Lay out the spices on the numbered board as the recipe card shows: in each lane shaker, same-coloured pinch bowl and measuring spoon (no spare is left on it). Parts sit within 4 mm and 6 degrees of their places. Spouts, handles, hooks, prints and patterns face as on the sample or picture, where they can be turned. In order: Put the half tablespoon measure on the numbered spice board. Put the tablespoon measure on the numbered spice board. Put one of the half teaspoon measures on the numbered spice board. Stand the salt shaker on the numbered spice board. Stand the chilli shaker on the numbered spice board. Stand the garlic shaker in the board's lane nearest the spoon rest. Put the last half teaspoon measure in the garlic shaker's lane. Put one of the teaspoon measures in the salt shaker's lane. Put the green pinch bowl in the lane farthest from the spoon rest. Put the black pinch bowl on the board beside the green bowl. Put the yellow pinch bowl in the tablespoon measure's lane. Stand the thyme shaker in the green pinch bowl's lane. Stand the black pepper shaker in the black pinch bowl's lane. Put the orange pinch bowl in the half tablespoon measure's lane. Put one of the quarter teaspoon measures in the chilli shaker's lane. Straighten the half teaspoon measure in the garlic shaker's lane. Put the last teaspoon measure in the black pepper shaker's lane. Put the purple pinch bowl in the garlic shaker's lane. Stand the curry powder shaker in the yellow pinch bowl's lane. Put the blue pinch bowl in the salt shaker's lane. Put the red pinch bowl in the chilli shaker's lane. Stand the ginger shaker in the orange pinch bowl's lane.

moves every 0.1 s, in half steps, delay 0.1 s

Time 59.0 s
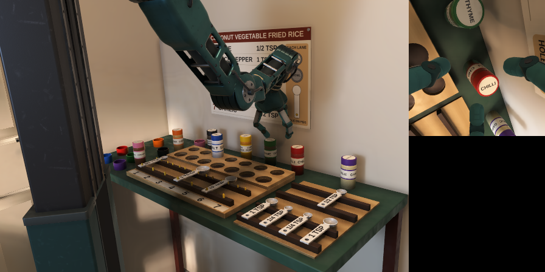C516 R554588536528593525596474489066t500459653i536521652m464521652e511542470

R544522471493476495500
R522524483496486498500
R509518493498494498500
R502510498
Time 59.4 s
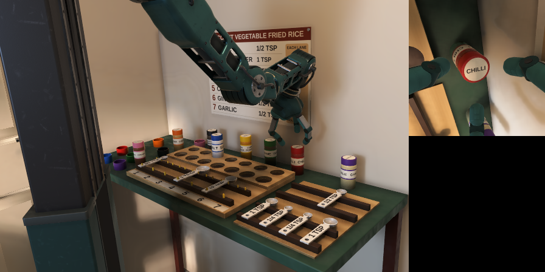C516 R563593530527593526596471505066t500459653i536521652m464521652e518539469

hold
hold
R500502500t500501500
R503514504t500505500i496498500m504498500
R507528507
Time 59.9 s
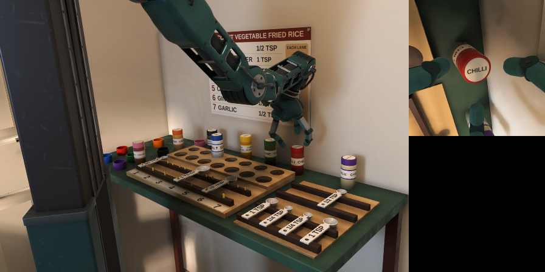C516 R563594530527593525595471505066t500459653i536521652m464521652e518539469

R507538507t500505500i496498500
R507542507t500505500i496498500m504498500
R507534507t500505500i496498500m504498500
R504526502t500505500i496498500
